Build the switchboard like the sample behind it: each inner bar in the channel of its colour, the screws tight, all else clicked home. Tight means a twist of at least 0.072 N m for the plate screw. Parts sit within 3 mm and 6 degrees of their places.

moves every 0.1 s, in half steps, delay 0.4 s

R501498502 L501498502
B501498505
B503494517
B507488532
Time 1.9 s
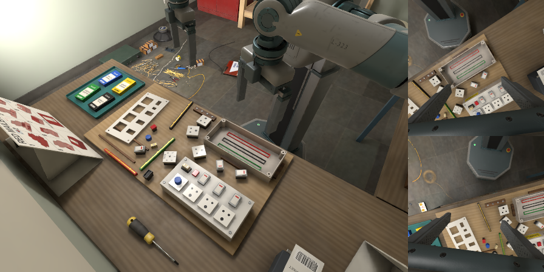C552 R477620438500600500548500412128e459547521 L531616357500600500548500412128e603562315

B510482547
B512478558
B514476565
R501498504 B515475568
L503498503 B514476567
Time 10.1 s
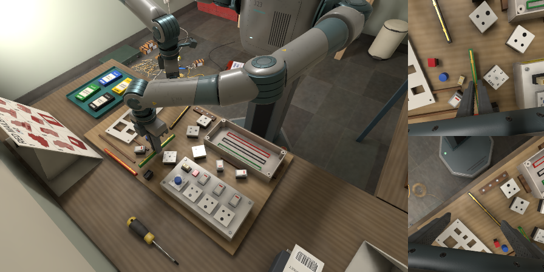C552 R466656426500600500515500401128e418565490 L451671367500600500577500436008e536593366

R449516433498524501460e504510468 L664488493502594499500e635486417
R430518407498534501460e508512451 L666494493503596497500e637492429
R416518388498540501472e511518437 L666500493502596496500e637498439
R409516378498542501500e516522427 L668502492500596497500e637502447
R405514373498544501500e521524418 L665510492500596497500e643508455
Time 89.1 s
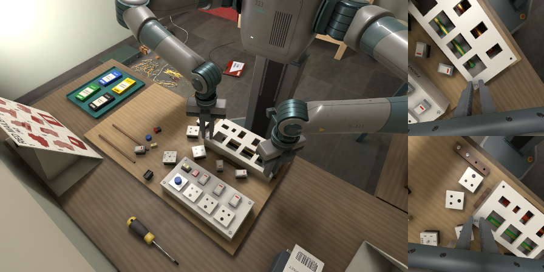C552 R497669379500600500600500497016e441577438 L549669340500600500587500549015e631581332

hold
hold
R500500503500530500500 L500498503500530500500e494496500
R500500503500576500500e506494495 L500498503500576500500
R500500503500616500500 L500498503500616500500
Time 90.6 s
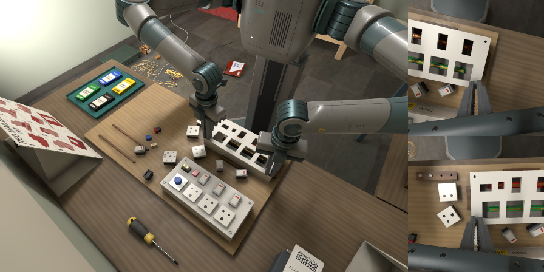C552 R497669379500600500559500419007e442575438 L549669340500600500592500461007e631581332

R500500503500646500500e507486496 L500498503500646500500e494500500
R500500503500646500500 L500498503500646500500
R500500503500646500500 L500498503500646500500
R500500503498644501500 L500498503500646500500e494498500
R500500503498644501500 L500498503500646500500
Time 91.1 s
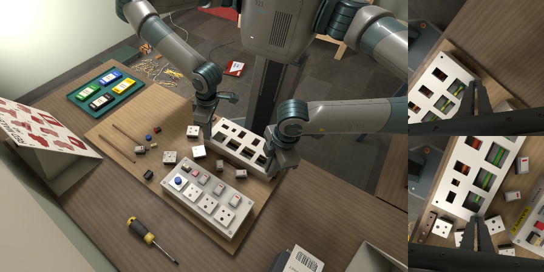C552 R498669379500600500457500410007e443572437 L549669340500600500509500400007e631582332

R500500503498646501500e510484494 L500498503500646500500
R500500503500646500500 L500498503500646500500
R500500503500646500500e513478494 L500498503500646500500
R498500501499646498500 L500498503500646500500
R498500501500646500500 L500498503500648500500e494500500
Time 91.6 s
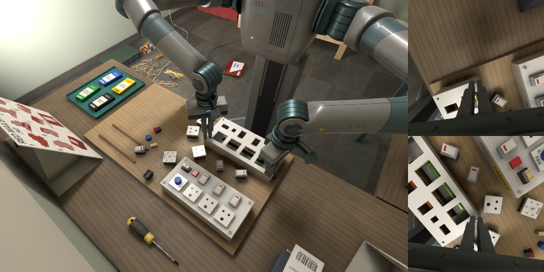C552 R498669379500600500400500494007e445568437 L549669340500600500417500445007e631581332

R500500503500646500500 L500498503500648500500
R500500503500618500500 L500498503500618500500
R500500503500572500500 L500498503500570500500
hold
hold
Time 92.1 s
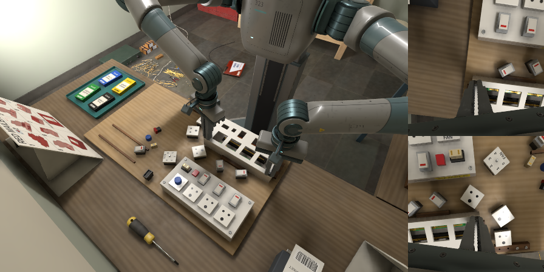C552 R498669379500600500447500585007e447564436 L549669340500600500412500547007e631582332

hold
L498498501500502500500
hold
hold
R500500503498500501510 L500498503500500500510
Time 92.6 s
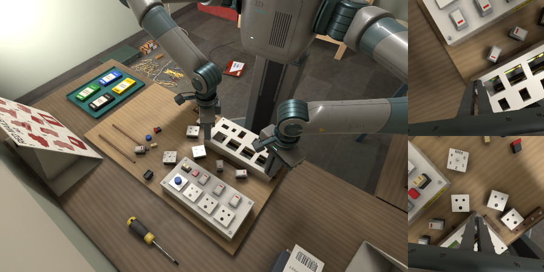C552 R497669379500600500497500600007e448561436 L549669340500600500446500584007e631582332

R500500503498500501509 L500498503500500500508
hold
hold
R500496503 L498494504
R498480501 L497480505
R490462501500492500500 L491466514500492500500
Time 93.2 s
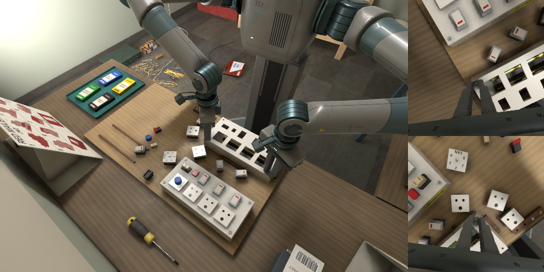C552 R497669379500600500497500600016e448561436 L549669340500600500447500585015e631582332

R462450499500470500500 L473464542500466500500e466478498
R428450496500444500500 L452470573500440500500e438474496
R396460493500422500500e433548553 L434480598500418500500
R376470491500408500500e418590561 L423488610500408500510
R366480492500402500500e421610561 L420494615500404500500
R363484492500402500500e438588557 L420494615500402500500
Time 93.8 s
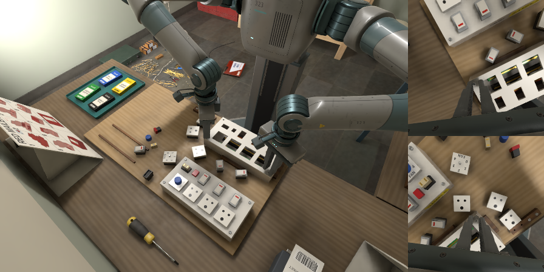C552 R496664379499600500492500600016e447559438 L547665342500600500442500581015e630580332

R376486494500408500500 L421496616500400500500
R391488494500416503500 L422498618500398500493
R414490495500432503500 L421502622500396500500
R435490496498448501500 L416504623501392502500
R458492497500466500500 L415506625501392502500e355502550
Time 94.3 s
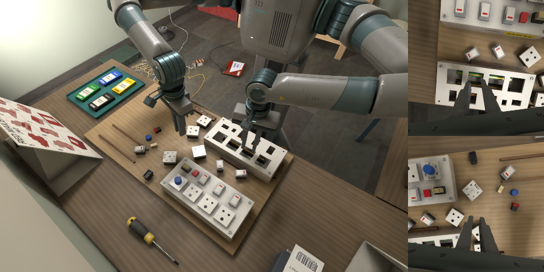C552 R471658376500600500433500575016e432573451 L532663364500600500404500529025e608575332

L415508625501390502500e359502557
L416510626501392502500e362500567
L418514625501392502500
L424520614501400502500
L434522600500412500500
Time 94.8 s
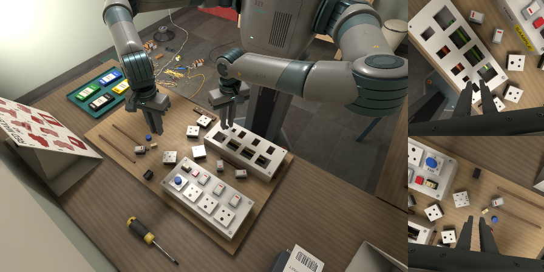C552 R452656375500600500407500536016e428577456 L514663389500600500411500455018e578575338

L449526576501434502500
L467528553501454502500
L482522529501474502500
L493512514
hold
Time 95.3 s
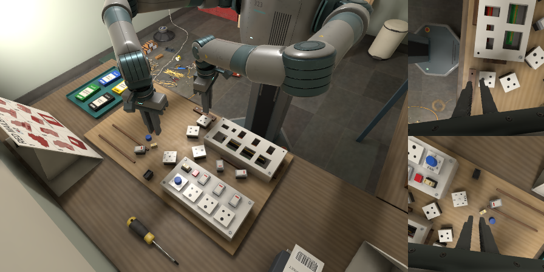C552 R451656375500600500406500533016e428577456 L496667414501600500466500406018e550576354

hold
hold
hold
hold
L506500498
